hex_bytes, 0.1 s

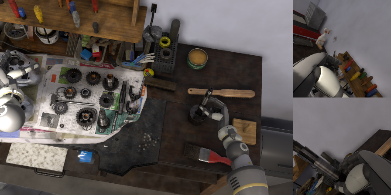R 267 1111 468, -84 8 54, 55 12 83, 19, tips 9 23 104, 20 53 105, 4 56 105, -8 33 51, -17 32 46. L -308 881 496, 43 28 86, 90 -10 -42, 81, tips 13 10 103, 18 -89 104, 3 -90 105, -11 -90 102, -24 -88 86. Camera 1254, 5 91 40, 100 -6 0

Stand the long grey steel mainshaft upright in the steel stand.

7E5802802800800800F45800800800800800800800800800800800800800800800800800800800800800000800800800800800800800800800800800800800800800
